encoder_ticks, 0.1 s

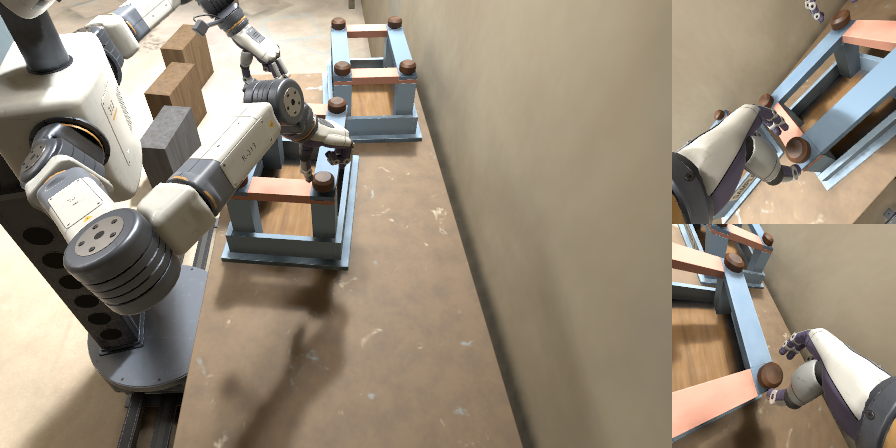R joints 121 64 -106 116 90 -62 30, 519 -226 252, 0 0 -100, 90 43 0, 59, tips 16 10 124, 24 83 125, 6 83 125, -10 40 66, -21 39 59. L joints 104 52 -81 129 82 -75 49, 446 110 252, -1 1 -100, -85 52 1, 59, tips 15 -10 124, 24 -83 125, 6 -84 125, -10 -41 66, -22 -39 59. Torso joints 548. Camera 380 -898 821, 16 67 -73, 97 -24 -1
3428,2771,843,3366,3077,1342,2384,59,16,10,124,24,83,125,6,83,125,-10,40,66,-21,39,59,3231,2641,1125,3512,2984,1195,2602,59,15,-10,124,24,-83,125,6,-84,125,-10,-41,66,-22,-39,59,548

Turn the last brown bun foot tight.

3424,2776,841,3373,3071,1345,2386,58,16,10,124,24,83,125,6,83,125,-10,41,66,-21,39,59,3226,2641,1123,3517,2977,1197,2606,59,15,-10,124,24,-83,125,6,-84,125,-10,-41,65,-21,-39,59,548
